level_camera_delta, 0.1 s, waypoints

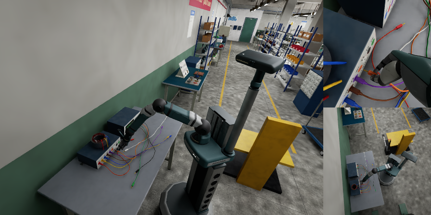R -288 1052 1004, -62 66 -43, 28 69 66, 1, tips 15 36 124, 16 58 125, 7 45 63. Base. Camera 1108, 4 51 86, 100 -8 0

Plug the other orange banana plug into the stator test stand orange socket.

R494502502501500500501t500506498i501494498m500500500 B500500500
